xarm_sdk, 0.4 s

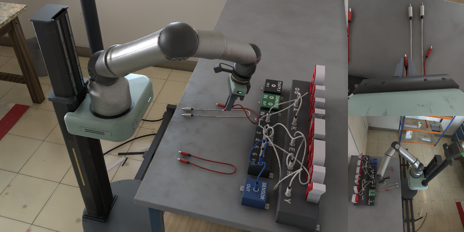R 448 131 892, -25 -7 -97, -26 97 0, 11. Base. Camera 589 -947 1764, -24 72 -65, 96 28 -4
arm.set_servo_cartesian([448.2, 130.9, 891.8, -179.8, -15.1, -164.9])
arm.set_gripper_position(82)
base.move(0.0, 0.0, 0.0)

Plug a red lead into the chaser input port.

arm.set_servo_cartesian([470.2, 137.8, 903.2, -180.1, -1.7, -174.3])
arm.set_gripper_position(2)
base.move(0.0, 0.2, 0.0)
